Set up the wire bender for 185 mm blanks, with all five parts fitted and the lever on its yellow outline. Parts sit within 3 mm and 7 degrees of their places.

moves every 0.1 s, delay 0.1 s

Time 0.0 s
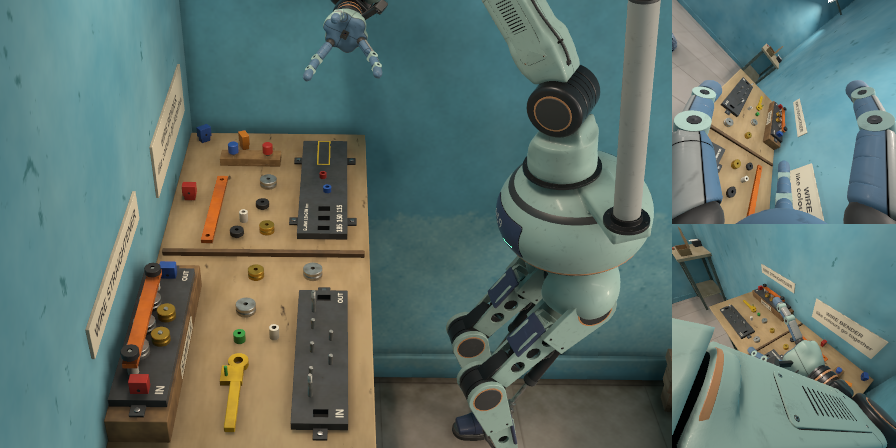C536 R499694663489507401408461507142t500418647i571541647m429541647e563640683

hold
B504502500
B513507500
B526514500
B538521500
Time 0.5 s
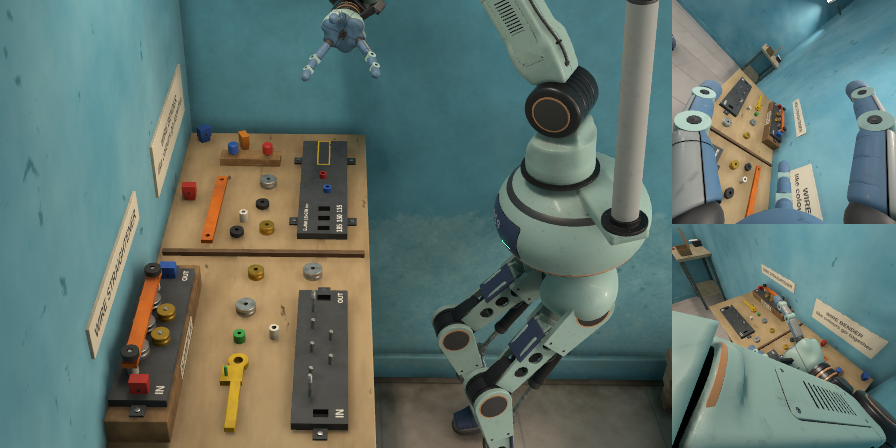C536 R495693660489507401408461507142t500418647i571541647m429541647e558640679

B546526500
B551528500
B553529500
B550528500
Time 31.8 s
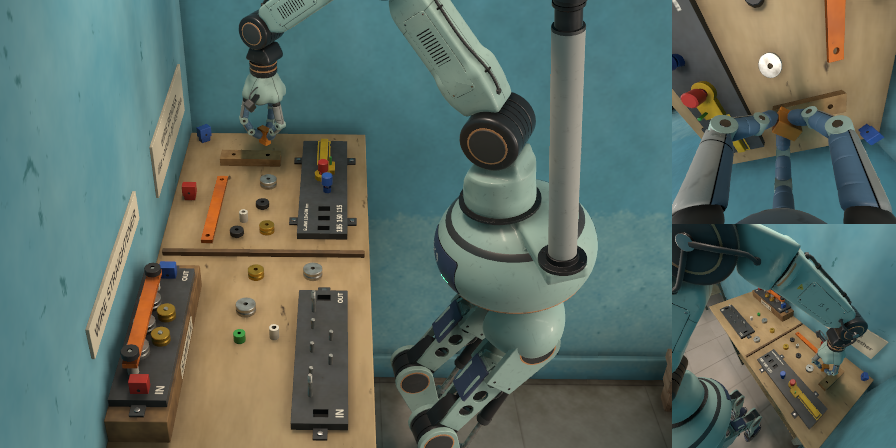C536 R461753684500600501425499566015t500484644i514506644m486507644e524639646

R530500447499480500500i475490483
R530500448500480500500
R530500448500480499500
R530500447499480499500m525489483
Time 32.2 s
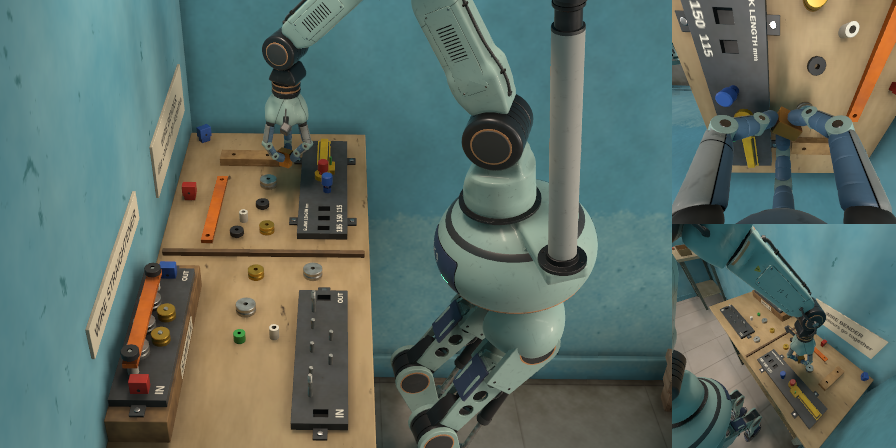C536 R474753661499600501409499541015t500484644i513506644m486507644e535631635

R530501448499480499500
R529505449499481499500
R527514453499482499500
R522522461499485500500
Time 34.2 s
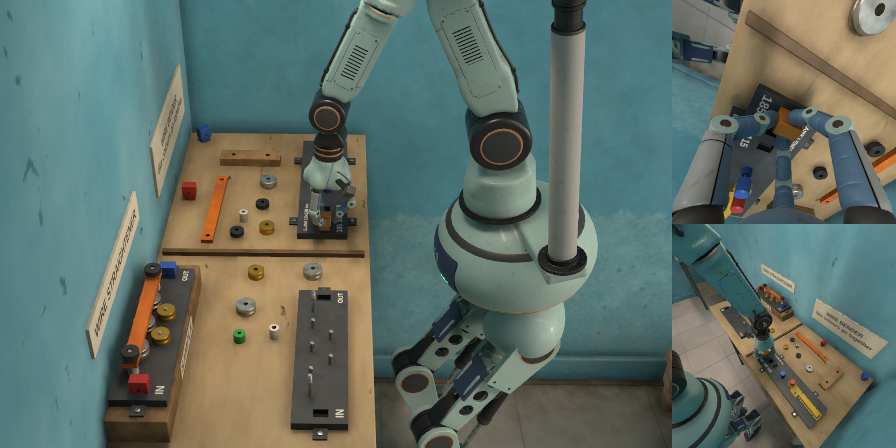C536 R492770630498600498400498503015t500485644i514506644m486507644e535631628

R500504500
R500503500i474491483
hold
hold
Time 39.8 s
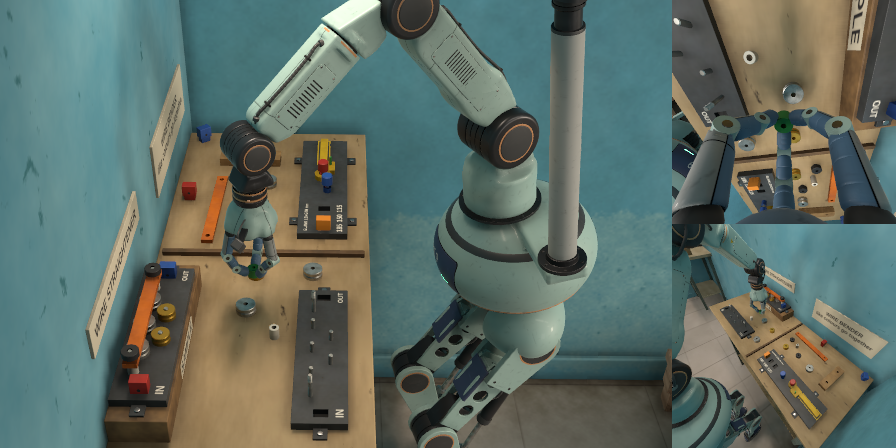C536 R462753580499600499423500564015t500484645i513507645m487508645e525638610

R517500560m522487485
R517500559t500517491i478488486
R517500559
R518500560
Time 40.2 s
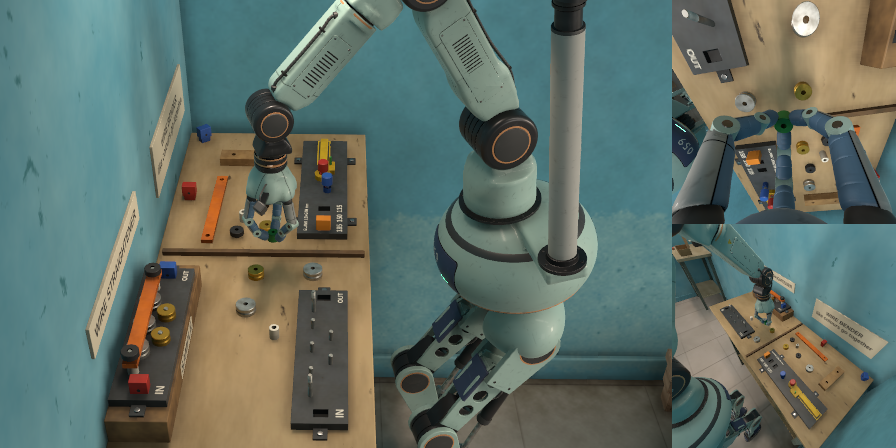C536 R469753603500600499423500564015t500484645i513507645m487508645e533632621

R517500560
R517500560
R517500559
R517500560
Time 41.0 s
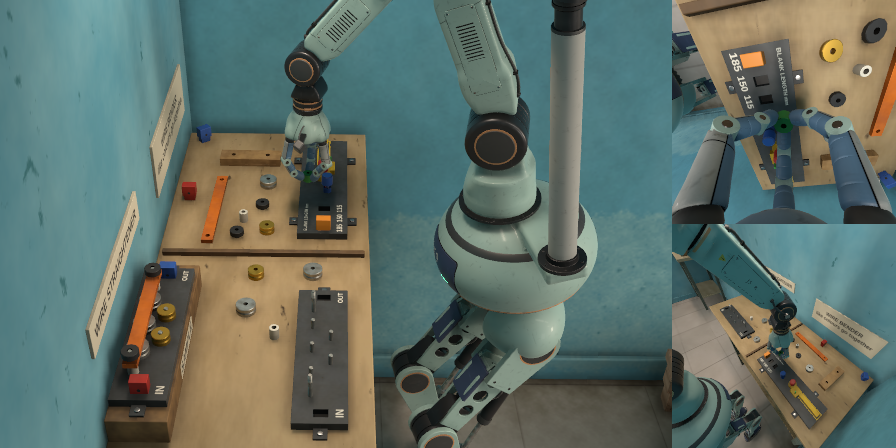C536 R485753654500600499423501564015t500484645i513507645m487508645e542628634

R517501561
R516505559502500500500
R515510553
R510516537
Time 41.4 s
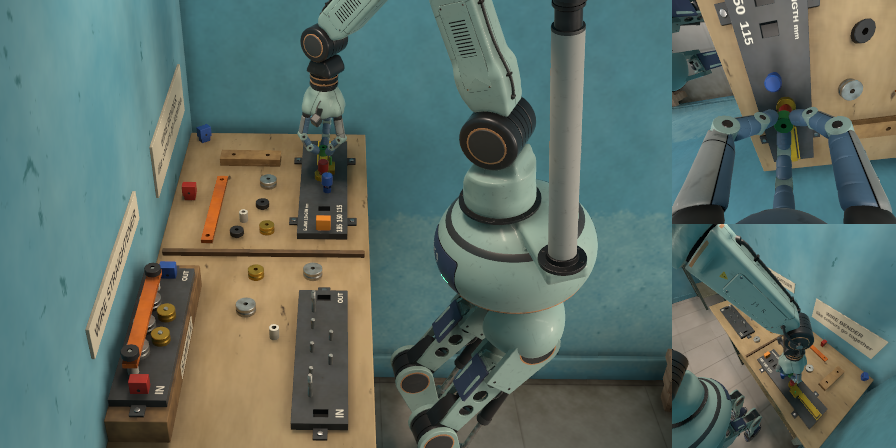C536 R492754679499600499423500564015t500484645i513507645m487508645e539630643

R504520520
R501514508
R500505502
hold
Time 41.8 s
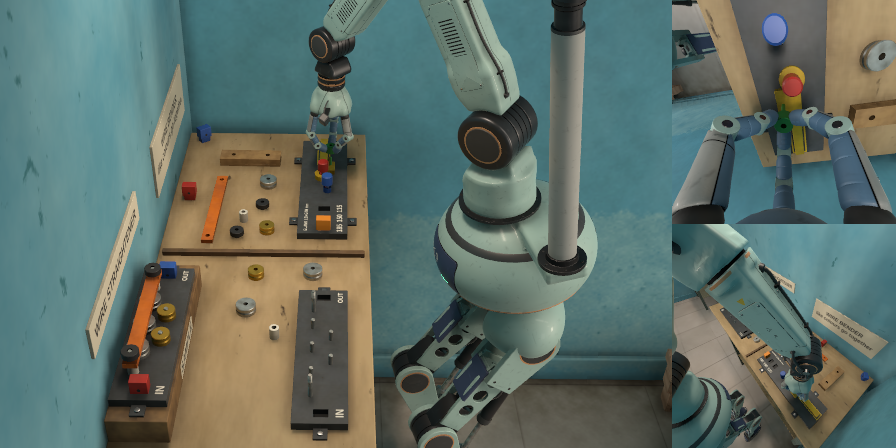C536 R494760687500600500423500564015t500484645i513507645m487508645e536632647

hold
hold
R500502499
R500504499499500500500
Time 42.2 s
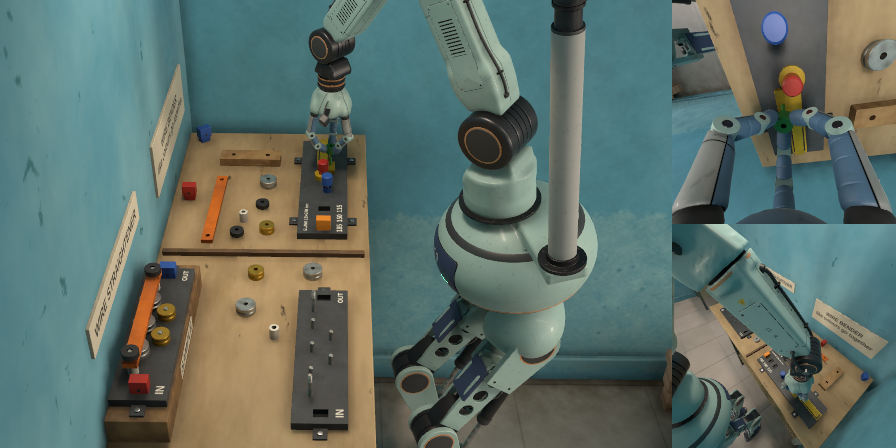C536 R494761687500600500423500564015t500484645i513507645m487508645e536632647

R500505499499500501500
R500506500
R501506499i478489486m521486485
R500505499
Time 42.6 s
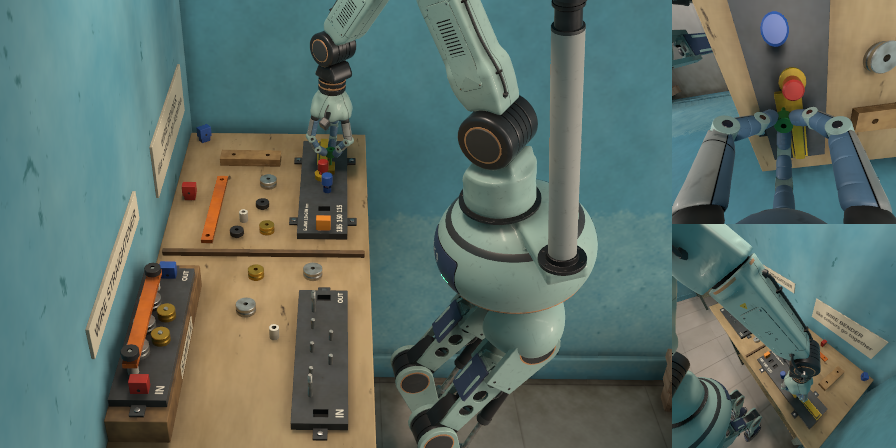C536 R495763686499600499423500564015t500484645i513507645m487508645e534633648

R500505500
R500506500
R500505500
R500505500
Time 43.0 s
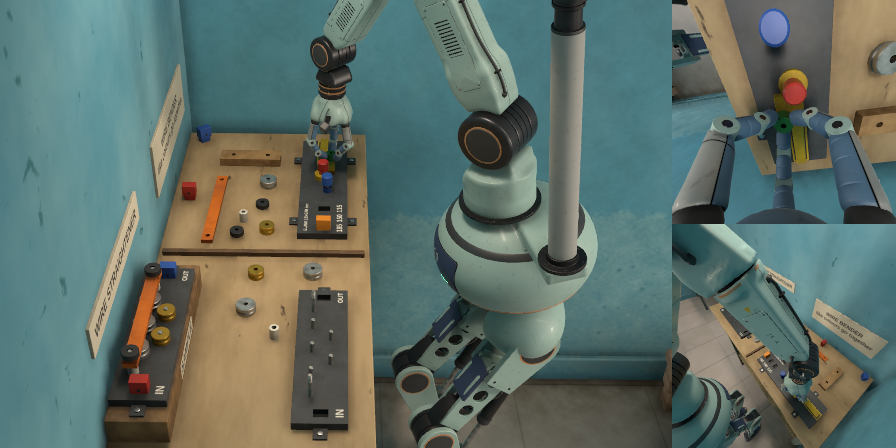C536 R495765686499600499423500564015t500484645i513508645m486507645e533634649

R500506500
R500506500
R500505500
R500505500
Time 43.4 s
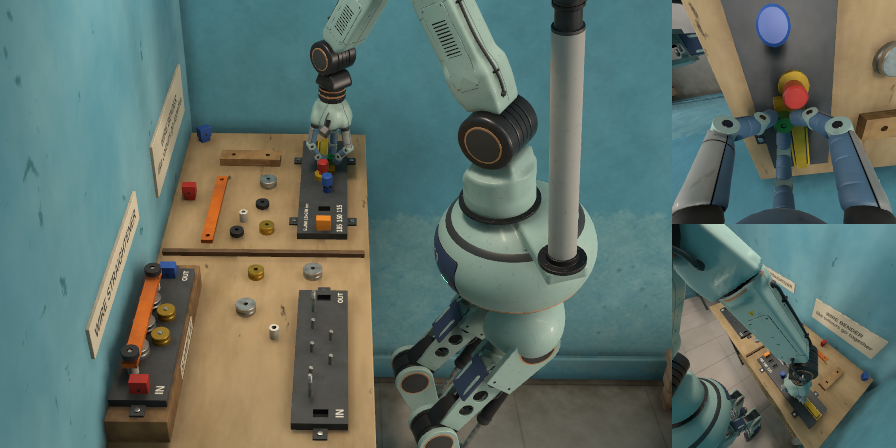C536 R494768686499600499423500564015t500484645i513508645m486507645e532635650

hold
hold
hold
Rt500513494i483491491m517490490
Rt500505498i494497497m506496497
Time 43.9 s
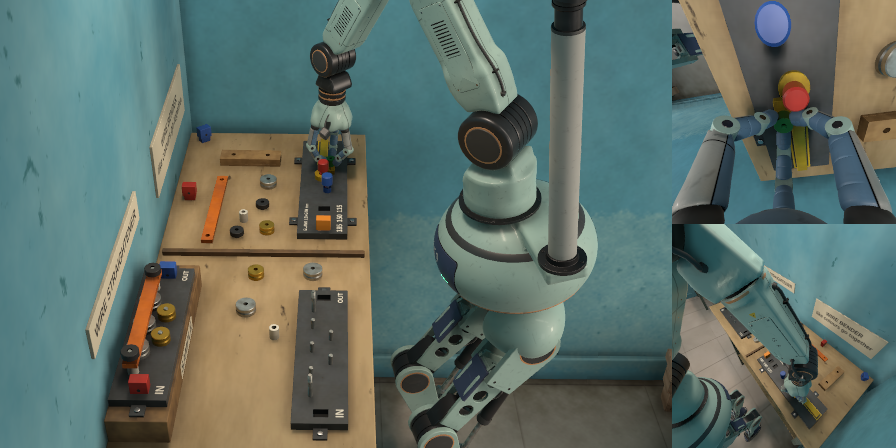C536 R494768686499600499423500564015t500484645i513508645m486508645e531635651

Rt500499500i501500500m499500500
Rt500497500i502501500m497501500
Rt500495500i504502500m496502500
Rt500491500i508505500m492505500
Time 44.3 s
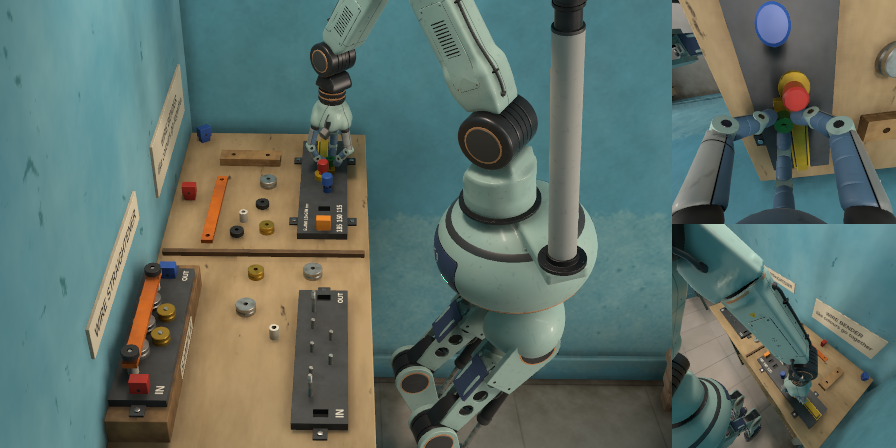C536 R495768686499600499423500564021t500481645i516509645m484509645e531636651

Rt500492501i508505501m493505501
hold
R500498500
R500489500
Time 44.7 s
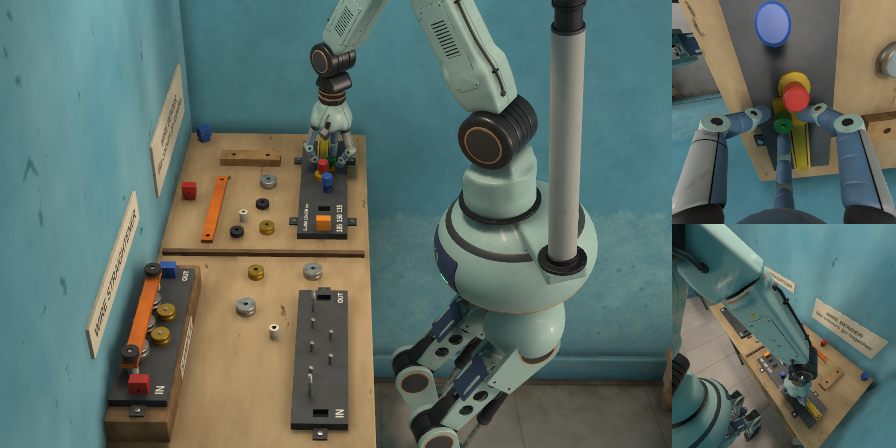C536 R495768686499600499423500564037t500473646i523513646m477513646e531635650

R500477500
R502465499
R504458497t500495500i504502500m495502500
R507456494
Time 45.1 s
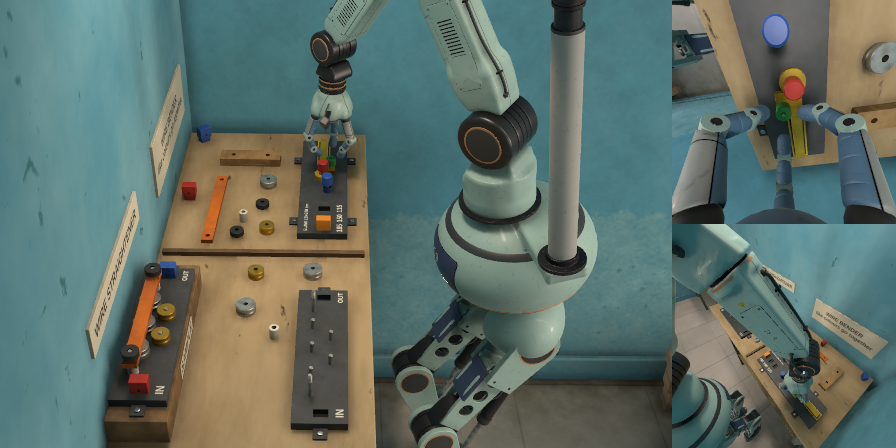C536 R495757686499600499423499564038t500473646i524514646m477514646e540630644

R511459492t500494500i505503500m494503500
R513468491t500495500i505503500m495503500
R511479492
R506489496
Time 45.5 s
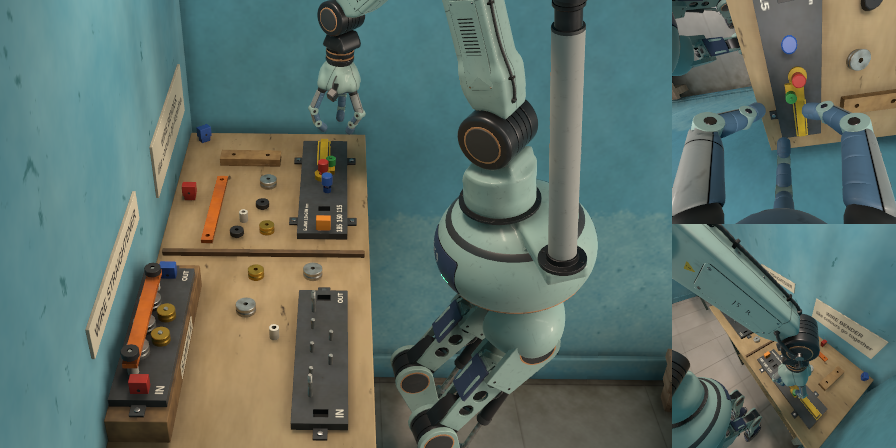C536 R500741682498600500423499564052t500466646i529517646m470517646e551625635

hold
R500500500
hold
hold
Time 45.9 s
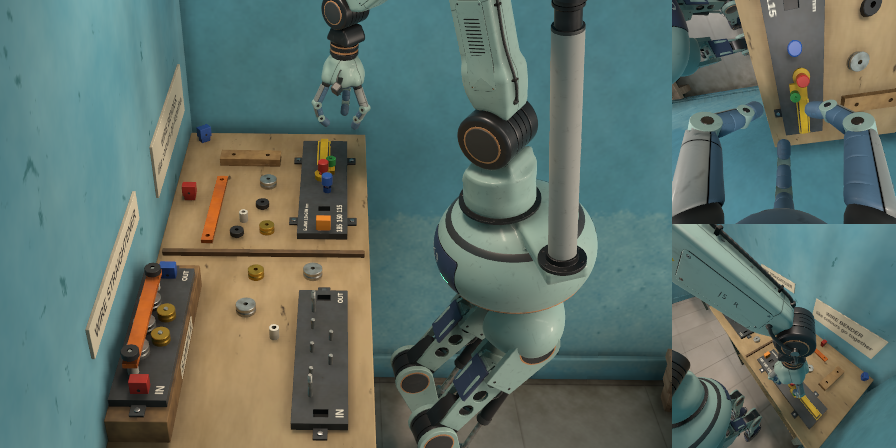C536 R501740682499600499423500564055t500465646i531518646m469518646e552625634

hold
hold
hold
hold
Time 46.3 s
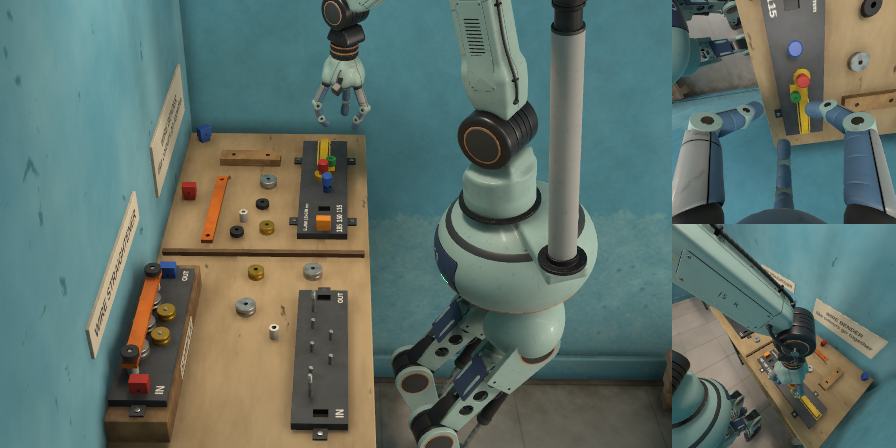C536 R501740682499600499423500564055t500465646i531518646m469518646e552625634

hold
hold
hold
hold
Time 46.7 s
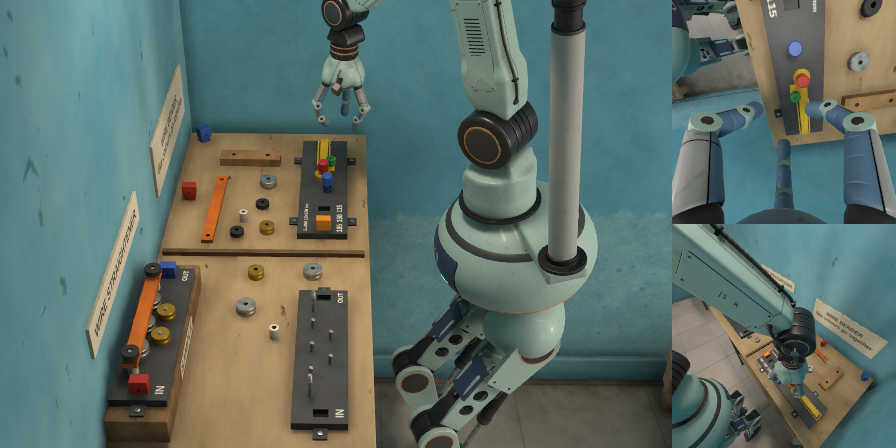C536 R501740682499600499423500564055t500465646i531518646m469518646e552625634

done
